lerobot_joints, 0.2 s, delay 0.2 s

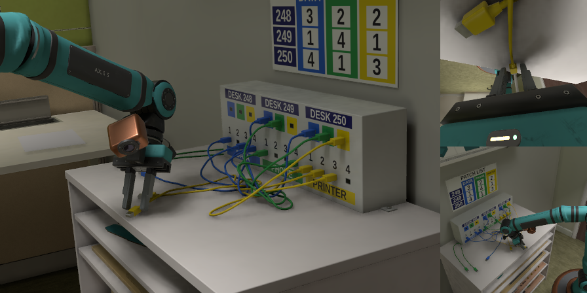R joints -12 5 110 -8 96 167, 559 75 20, -47 -24 -85, 45 -89 0, 28. Camera -194 -963 436, 67 70 -24, 71 -70 -6
{"j1.pos": -12.0, "j2.pos": 4.9, "j3.pos": 109.6, "j4.pos": -7.8, "j5.pos": 96.3, "j6.pos": 166.8, "grip.pos": 26}

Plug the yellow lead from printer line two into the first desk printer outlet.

{"j1.pos": -11.9, "j2.pos": 4.8, "j3.pos": 109.7, "j4.pos": -7.8, "j5.pos": 95.8, "j6.pos": 166.8, "grip.pos": 0}
